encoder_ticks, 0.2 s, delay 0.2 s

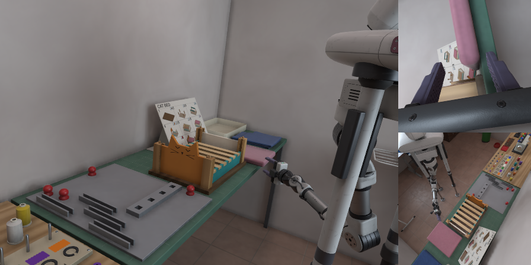R joints 129 21 -121 109 -119 10 47, 778 -127 783, 100 5 0, 0 0 -100, 60. Torso joints 633. Base. Camera -351 791 1318, 88 -40 -27, -38 -92 10
3511,2282,673,3284,696,2159,2584,60,633,0,0,2048

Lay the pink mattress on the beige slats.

3355,2248,816,3215,712,2154,2556,60,633,0,0,2048
